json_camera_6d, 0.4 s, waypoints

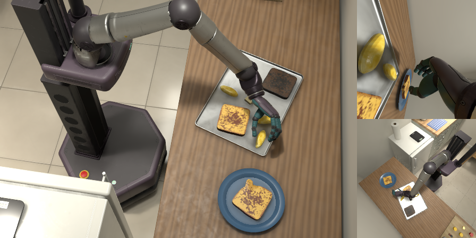R 298 58 1616, -23 96 15, 92 27 -30, 43, tips 15 18 124, 21 76 125, 4 76 125, -13 76 121, -28 78 109. Base. Camera 2355, -2 -48 -88
{"arm": {"position": [0.298, 0.058, 1.616], "rotation": [0.326, -0.068, 0.943, 0.916, 0.270, -0.298], "gripper": 0.043, "thumb": [0.015, 0.018, 0.124], "index": [0.021, 0.076, 0.125], "middle": [0.004, 0.076, 0.125], "ring": [-0.013, 0.076, 0.121], "little": [-0.028, 0.078, 0.109]}, "base": [0.000, 0.000, 0.000]}

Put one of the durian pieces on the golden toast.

{"arm": {"position": [0.312, 0.034, 1.663], "rotation": [0.373, -0.070, 0.925, 0.870, 0.372, -0.323], "gripper": 0.043, "thumb": [0.015, 0.018, 0.124], "index": [0.021, 0.075, 0.125], "middle": [0.004, 0.075, 0.125], "ring": [-0.013, 0.076, 0.121], "little": [-0.028, 0.079, 0.109]}, "base": [0.000, 0.000, 0.000]}
